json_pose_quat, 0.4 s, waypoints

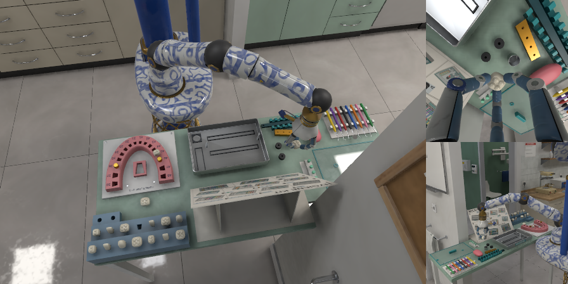R 487 435 96, 1 0 -100, -22 97 0, 26, tips 0 -21 146, 19 11 146, -18 10 146. Base. Camera 934 15 1030, -48 11 -87, 21 98 0
{"arm": {"position": [0.487, 0.435, 0.096], "rotation": [0.006, -0.112, 0.994, -0.002], "gripper": 0.026, "thumb": [0.000, -0.021, 0.146], "index": [0.019, 0.011, 0.146], "middle": [-0.018, 0.010, 0.146]}, "base": [0.000, 0.000, 0.000]}

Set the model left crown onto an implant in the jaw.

{"arm": {"position": [0.472, 0.317, 0.104], "rotation": [0.001, -0.080, 0.997, -0.001], "gripper": 0.011, "thumb": [0.000, -0.012, 0.142], "index": [0.007, 0.004, 0.141], "middle": [-0.007, 0.003, 0.141]}}
